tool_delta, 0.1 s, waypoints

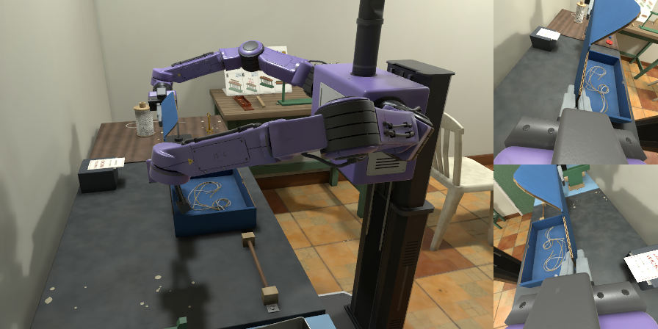R -279 415 1246, 13 50 -86, -99 2 -14, 8. L -194 418 862, -23 50 83, 96 -2 28, 8. Base. Camera 626, 0 42 91, 100 0 0

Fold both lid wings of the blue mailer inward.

R501494501490500505501 L500505500510499495501 B500500499
